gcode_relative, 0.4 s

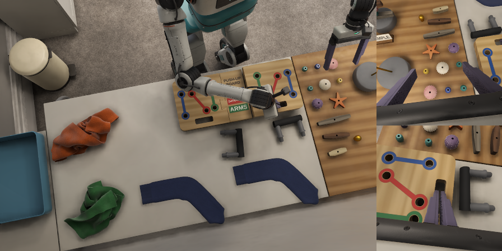R 539 22 49, 12 50 -86, 96 -26 -1, 4. L 510 298 161, 52 -14 -84, -26 -97 1, 114. Base. Camera 641 -453 1282, -15 7 -99, 44 90 0

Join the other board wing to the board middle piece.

T1 G91 G1 X-0.1 Y-0.6 Z-7.7 A0.0 B0.0 C0.0 S30.0
